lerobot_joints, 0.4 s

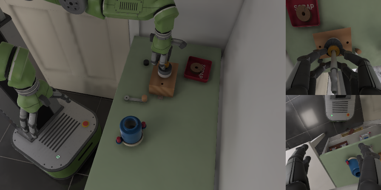R joints -17 -46 87 77 106 164 33, 374 -108 236, 0 0 -100, 0 100 0, 126, tips 18 -74 147, 18 74 147, -18 74 147, -18 -74 147. L joints 18 -3 71 28 141 117 -137, 533 341 141, 2 0 -100, 17 -99 0, 30, tips 19 23 147, 18 -23 147, -18 -8 142, -18 9 143. Torso joints 758. Base. Camera 824 -256 918, -29 45 -84, 85 53 0
{"right_j1.pos": -16.9, "right_j2.pos": -45.6, "right_j3.pos": 87.2, "right_j4.pos": 76.7, "right_j5.pos": 105.8, "right_j6.pos": 163.9, "right_j7.pos": 32.7, "right_grip.pos": 100, "right_thumb_x.pos": 18.4, "right_thumb_y.pos": -73.8, "right_thumb_z.pos": 146.7, "right_index_x.pos": 18.4, "right_index_y.pos": 73.6, "right_index_z.pos": 146.7, "right_middle_x.pos": -18.4, "right_middle_y.pos": 73.6, "right_middle_z.pos": 146.7, "right_ring_x.pos": -18.4, "right_ring_y.pos": -73.6, "right_ring_z.pos": 146.7, "left_j1.pos": 17.7, "left_j2.pos": -2.6, "left_j3.pos": 70.7, "left_j4.pos": 27.9, "left_j5.pos": 141.1, "left_j6.pos": 116.6, "left_j7.pos": -137.1, "left_grip.pos": 24, "left_thumb_x.pos": 18.7, "left_thumb_y.pos": 23.0, "left_thumb_z.pos": 147.4, "left_index_x.pos": 18.4, "left_index_y.pos": -23.1, "left_index_z.pos": 146.9, "left_middle_x.pos": -18.4, "left_middle_y.pos": -8.0, "left_middle_z.pos": 142.4, "left_ring_x.pos": -18.4, "left_ring_y.pos": 8.7, "left_ring_z.pos": 142.7, "t1.pos": 758.3, "forward.pos": 0.0, "left.pos": 0.0, "turn_left.pos": 0.0}

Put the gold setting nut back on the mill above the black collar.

{"right_j1.pos": -16.9, "right_j2.pos": -45.6, "right_j3.pos": 87.2, "right_j4.pos": 76.7, "right_j5.pos": 105.8, "right_j6.pos": 163.9, "right_j7.pos": 32.7, "right_grip.pos": 100, "right_thumb_x.pos": 18.4, "right_thumb_y.pos": -73.8, "right_thumb_z.pos": 146.7, "right_index_x.pos": 18.4, "right_index_y.pos": 73.6, "right_index_z.pos": 146.7, "right_middle_x.pos": -18.4, "right_middle_y.pos": 73.6, "right_middle_z.pos": 146.7, "right_ring_x.pos": -18.4, "right_ring_y.pos": -73.6, "right_ring_z.pos": 146.7, "left_j1.pos": 15.6, "left_j2.pos": 0.9, "left_j3.pos": 62.9, "left_j4.pos": 34.6, "left_j5.pos": 137.9, "left_j6.pos": 121.2, "left_j7.pos": -87.7, "left_grip.pos": 30, "left_thumb_x.pos": 18.7, "left_thumb_y.pos": 26.5, "left_thumb_z.pos": 146.9, "left_index_x.pos": 18.4, "left_index_y.pos": -26.6, "left_index_z.pos": 146.9, "left_middle_x.pos": -18.4, "left_middle_y.pos": -24.3, "left_middle_z.pos": 146.6, "left_ring_x.pos": -18.4, "left_ring_y.pos": 24.1, "left_ring_z.pos": 145.9, "t1.pos": 758.4, "forward.pos": -0.1, "left.pos": -0.1, "turn_left.pos": 0.0}
